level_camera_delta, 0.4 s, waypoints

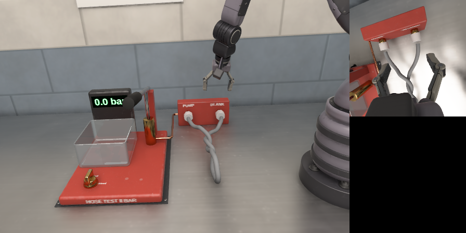R 129 276 809, -6 93 37, 100 7 -1, 70. Camera 461, -2 42 91, 100 5 0

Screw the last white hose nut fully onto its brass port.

done
